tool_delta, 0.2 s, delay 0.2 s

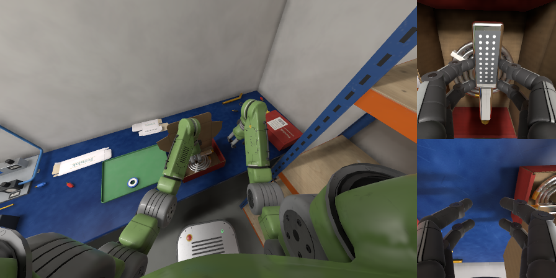R 157 611 426, -6 99 13, -92 0 -40, 40, tips 18 -28 147, 18 28 147, -18 27 147, -18 -28 147. L -82 690 377, -1 100 0, -40 -1 91, 32, tips 18 24 146, 18 -24 146, -18 -24 146, -18 24 146. Base. Head -10 54. Camera 758, 0 81 59, 100 0 0

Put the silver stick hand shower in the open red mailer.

R501500499500500500501i500500500m500500500r500500500 L501500536500500500485t500483494i500524491m500524491r500477492 B500500500
